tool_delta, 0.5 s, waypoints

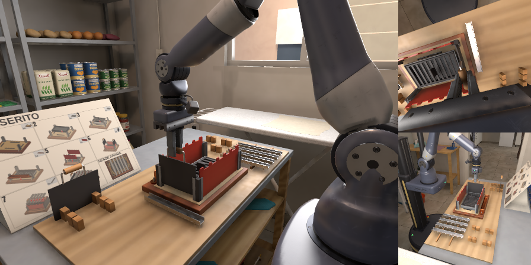R -69 258 622, -1 100 -1, -58 -2 -81, 15. Base. Camera 427, 0 31 95, 100 1 0

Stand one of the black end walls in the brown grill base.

R500500511500500500487 B500500500
